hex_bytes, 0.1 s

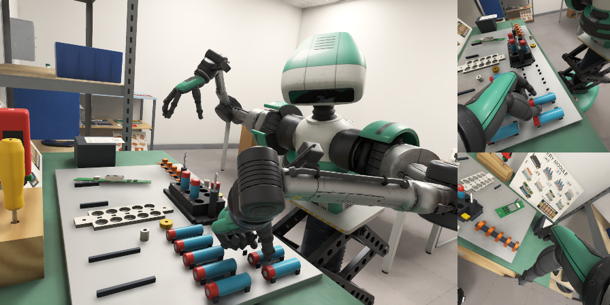R -132 128 971, 1 100 0, -85 0 -53, 96, tips 15 -12 123, 21 106 124, 4 106 125, -13 107 122, -28 104 102. L 88 272 449, 44 87 23, 55 -5 -84, 13, tips 15 -27 125, 16 -67 125, 7 -44 74, -10 -40 66, -21 -39 59. Base. Camera 313, 3 24 97, 99 -13 0

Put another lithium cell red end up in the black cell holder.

8008008008008008000008008008008008008008008008008008008008008008007EE801826800800800DCC800800800800800800800800800800800800800800800800800800
